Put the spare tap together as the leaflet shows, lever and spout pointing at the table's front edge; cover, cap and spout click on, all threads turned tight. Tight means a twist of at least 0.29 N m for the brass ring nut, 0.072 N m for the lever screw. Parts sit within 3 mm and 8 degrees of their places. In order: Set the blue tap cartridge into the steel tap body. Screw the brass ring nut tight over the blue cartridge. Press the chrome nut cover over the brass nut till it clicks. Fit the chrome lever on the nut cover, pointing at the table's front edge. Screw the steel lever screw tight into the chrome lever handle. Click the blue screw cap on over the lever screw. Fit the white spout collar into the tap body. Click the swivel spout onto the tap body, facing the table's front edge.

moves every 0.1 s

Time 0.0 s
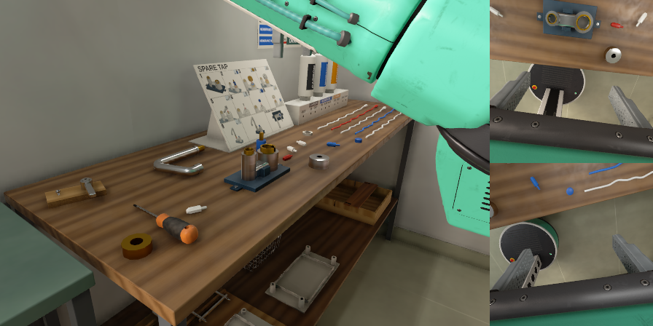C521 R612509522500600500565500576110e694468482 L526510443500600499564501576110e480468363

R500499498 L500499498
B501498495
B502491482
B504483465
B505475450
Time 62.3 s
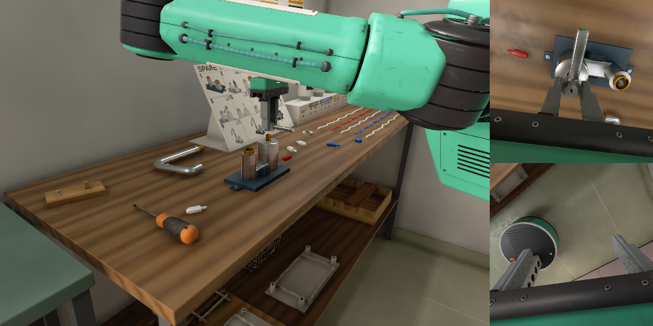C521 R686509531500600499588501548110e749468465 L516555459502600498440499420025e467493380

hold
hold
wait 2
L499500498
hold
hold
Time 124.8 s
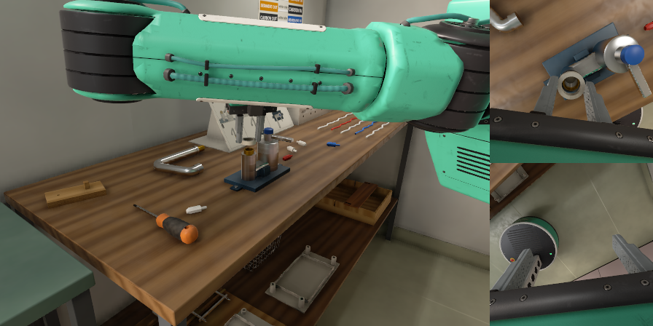C521 R686509532500600499588501548110e749468465 L502559442495597523597500525037e464503346

hold
hold
L500502499
L500504499
L501504499
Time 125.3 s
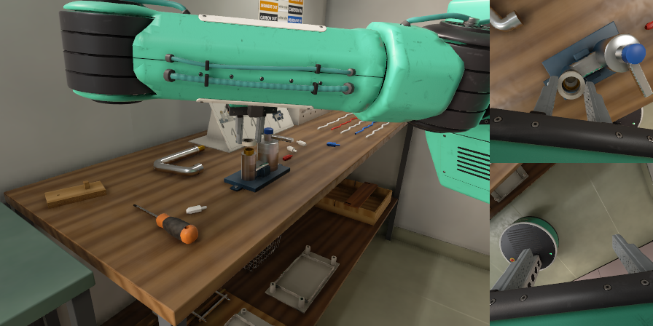C521 R686509531500600499588501548110e749468465 L502560442495597523597500525037e464503345

L501504498
L500504498
L500504499
L500505499
L500505499
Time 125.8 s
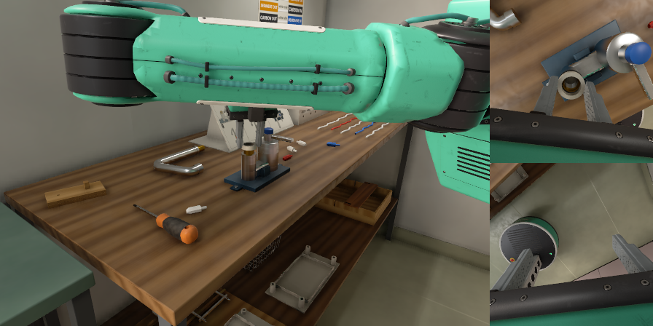C521 R686509531500600499588501548110e749468465 L502563441494597523597500525037e464504346

L500505499
L500505499
L500499499
hold
hold
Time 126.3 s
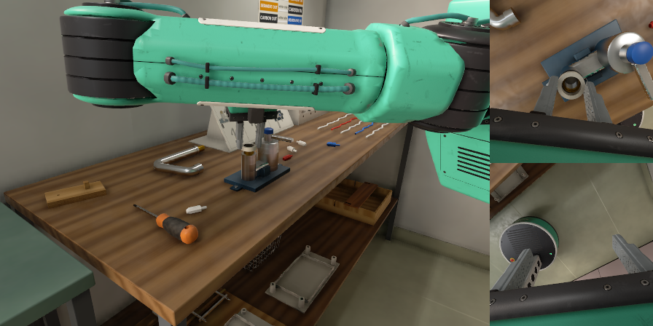C521 R686509531500600499588501548110e749468465 L502563441495597523597500525037e464504346

hold
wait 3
L500501500
hold
L501501500500500501500
L501501499
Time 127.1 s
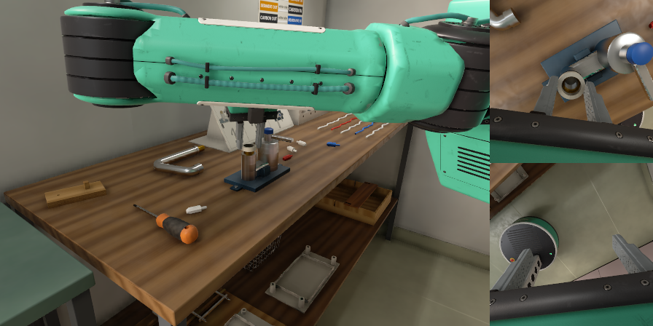C521 R686509531500600500588501548110e749468465 L502563442494597523597500525037e464504346

hold
L501500498
hold
L501499499
L501499500
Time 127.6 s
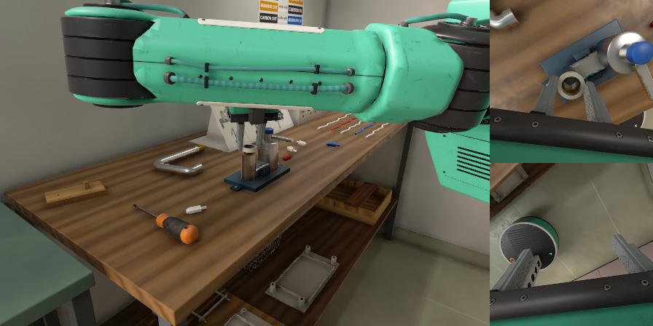C521 R686509531500600499588501548110e749468465 L502564442494597523597501525037e464504346

hold
L500500500
L500501499
L500502499
L500503499
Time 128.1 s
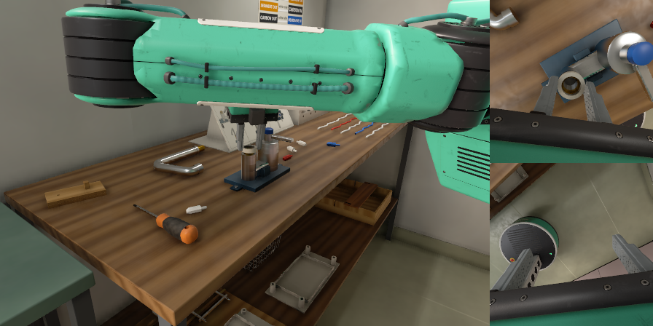C521 R686509531500600499588501548110e749468465 L502564442494597523597500525037e464504346

L500503499
L500503499
L500503499
L500503499
L500504499
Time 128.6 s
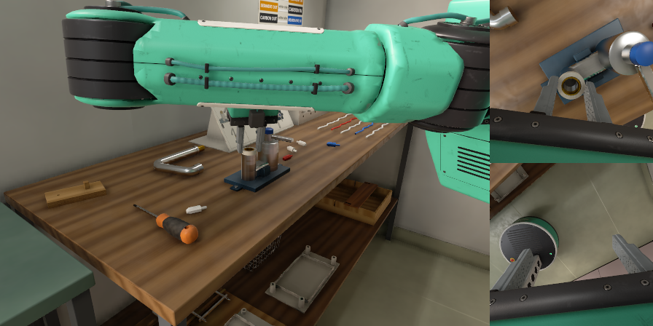C521 R686509531500600500588501548110e749468465 L502566442494597523597500525037e464505346

L500506499
L500500499500500500500
hold
hold
hold
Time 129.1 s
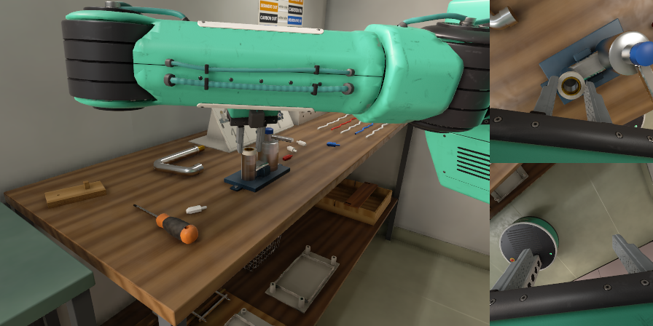C521 R686509531500600499588501548110e749468465 L502566442494597524597500525037e464505346

hold
hold
L500500499500500500514
hold
hold
hold
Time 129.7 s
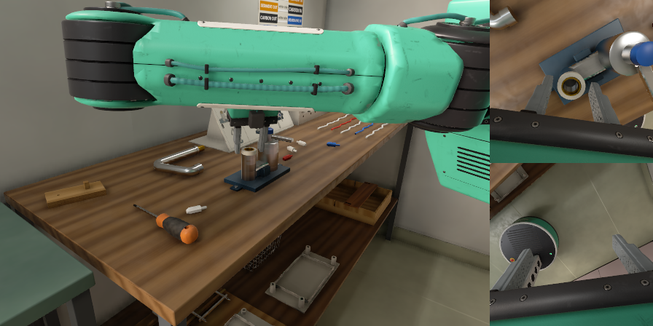C521 R686509531500600499588501548110e749468465 L502566442494597524597500525051e464505346

L500497499
L500485499
L499472500499499500500
L492463506495490498500
L482461513490478496503
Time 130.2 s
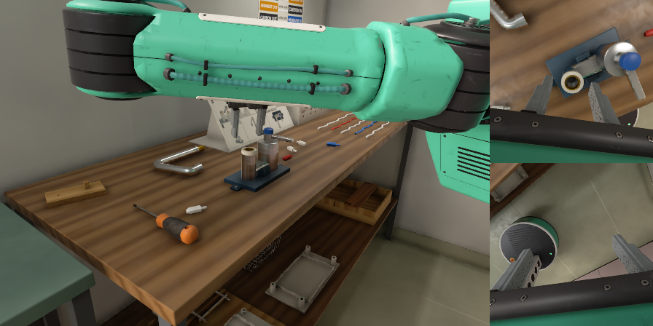C521 R686508531500600500588501548110e749468465 L501556443494598520595500530051e464502348

L471474523484466492500e502481540
L464491531481457487500
L461502536482452483500
L461506537484451481500
L462506538488451478500
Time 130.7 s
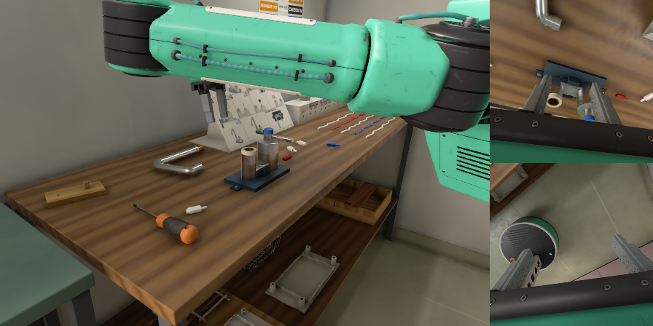C521 R686509532500600500588501548110e749468465 L480551461521597491538500592054e465498370

L463507540493451476503
L463512542498451475500e504519525
L464518543502451475500e503524516
L468529538507452477500e499531499
L473539532511453479503e495536483
